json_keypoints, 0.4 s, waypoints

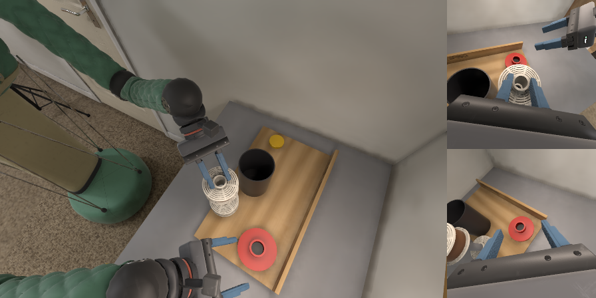R 1004 -260 201, 64 36 -68, 49 -87 0, 80. L 922 -95 230, 50 -55 -67, -74 -67 0, 34. Camera 1010 -261 719, -18 45 -88, 96 26 -6
{"right": {"points": [927.6, -303.0, 282.6, 979.5, -216.1, 201.1, 1028.4, -303.2, 200.7]}, "left": {"points": [861.4, -28.9, 310.4, 901.9, -113.1, 230.4, 941.6, -77.1, 230.5]}}

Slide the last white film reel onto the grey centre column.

{"right": {"points": [927.8, -303.0, 282.4, 979.7, -216.1, 200.9, 1028.7, -303.2, 200.4]}, "left": {"points": [862.1, -28.4, 276.3, 915.1, -101.3, 196.4, 929.9, -87.9, 196.5]}}
